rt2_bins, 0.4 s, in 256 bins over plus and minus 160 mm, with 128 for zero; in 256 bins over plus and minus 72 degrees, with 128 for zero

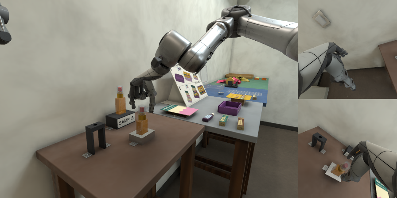R 583 -343 125, 1 -1 -100, 91 -41 1, 39, tips 12 12 134, 16 88 135, 6 47 78, -11 43 70. L 690 53 319, 0 0 -100, -100 0 0, 104, tips 9 10 133, 25 -112 135, 6 -113 135, -11 -113 131. Camera 446 204 292, 19 -95 -24, -98 -20 1

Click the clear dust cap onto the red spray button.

0 128 129 137 128 128 128 157 128 128 128 128 128 128 128 128 128 128 128 129 128 128 128 128 128 128 0 128 128 128 128 128 128 128 128 128 128 128 128
